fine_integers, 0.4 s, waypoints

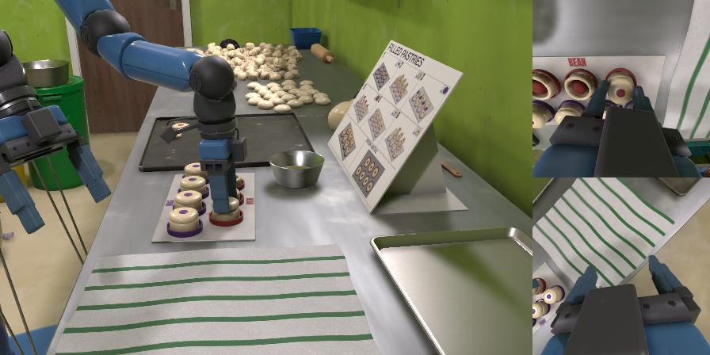R 395 -479 171, 50 -27 -82, -48 -88 0, 94. L 551 -173 45, 6 -1 -100, -12 -99 0, 47. Base. Camera 681 -1099 456, -5 93 -37, 100 5 -1
39463,-47859,17082,27788,-7086,8622,9400,55072,-17328,4498,31292,-1920,978,4732,0,0,0

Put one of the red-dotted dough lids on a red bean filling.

39455,-47847,17090,27788,-7085,8623,9400,55103,-17349,4193,31285,-1916,999,4689,1,-14,-2
